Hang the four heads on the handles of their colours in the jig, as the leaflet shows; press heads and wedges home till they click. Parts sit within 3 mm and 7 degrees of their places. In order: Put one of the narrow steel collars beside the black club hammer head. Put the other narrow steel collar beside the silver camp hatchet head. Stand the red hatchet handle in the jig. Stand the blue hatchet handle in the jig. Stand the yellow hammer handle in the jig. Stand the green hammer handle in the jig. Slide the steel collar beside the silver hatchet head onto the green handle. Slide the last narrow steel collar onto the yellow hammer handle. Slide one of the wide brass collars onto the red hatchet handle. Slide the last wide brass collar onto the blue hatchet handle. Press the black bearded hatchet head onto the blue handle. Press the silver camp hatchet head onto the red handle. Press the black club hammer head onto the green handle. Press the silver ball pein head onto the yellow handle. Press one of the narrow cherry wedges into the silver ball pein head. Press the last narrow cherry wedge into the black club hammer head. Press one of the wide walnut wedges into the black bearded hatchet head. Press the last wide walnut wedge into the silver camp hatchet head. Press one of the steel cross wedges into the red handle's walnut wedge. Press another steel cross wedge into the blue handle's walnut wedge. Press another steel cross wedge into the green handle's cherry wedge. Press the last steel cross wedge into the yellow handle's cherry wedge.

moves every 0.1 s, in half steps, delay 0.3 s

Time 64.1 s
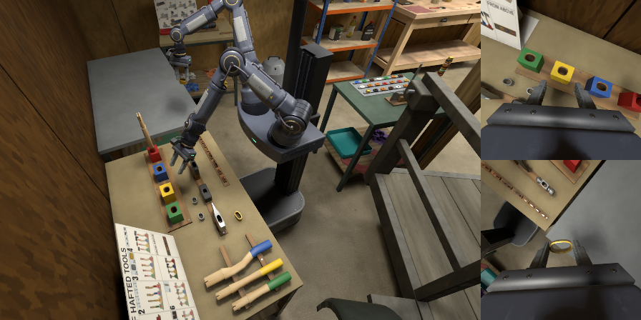C547 R414667555495599484405500532047e487576576 L422709423457582463430496572056e489595455

L572520413515504479500
L571522417515506479500
L573524417517508479500
L571524417517508481500
L573522417517508481500
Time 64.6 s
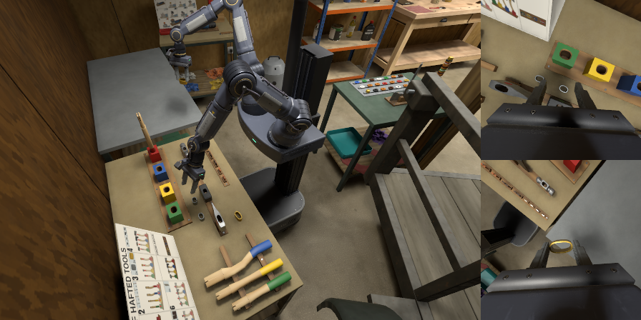C547 R414667555495599484405500532047e487576576 L440714399474593475431500573056e499595416

L573522419517508479500
L575522414517506479500e558548421
L573524417517508479500e549550433
L571522419515508479500e540550447
L573522417515508479500
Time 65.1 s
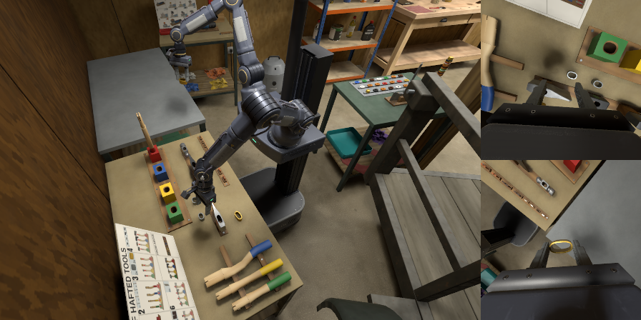C547 R414667555495599484405500532047e487576576 L458721377491599491437502577056e516604389

L573522417517508479500
L571520419515508481500
L573520417515506481500
L571518417515506479500
L566518426513506482500
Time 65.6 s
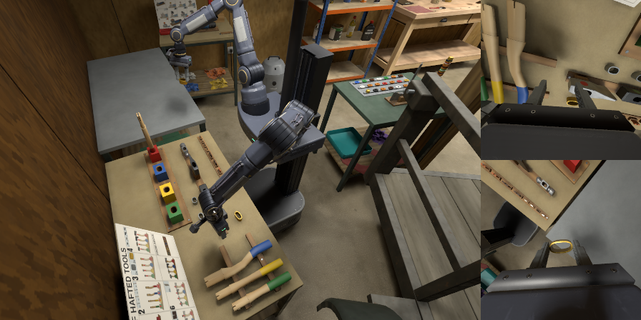C547 R414667555495599484405500532047e487576576 L475726357508600504442502581056e523615379

L556516438511506484500
L543510452508504488500
L527506469505504491500
L514502485
hold
